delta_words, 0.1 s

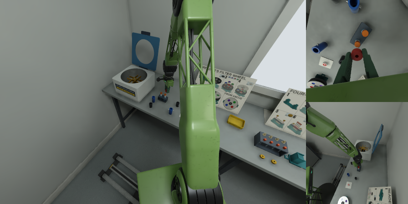R 121 680 782, 0 100 0, -30 0 95, 28. Base. Head -12 46. Camera 794, 0 72 69, 100 0 0

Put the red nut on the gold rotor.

R left 39 up 32 away 23 ccw 15 close 10 B500500500 E501499
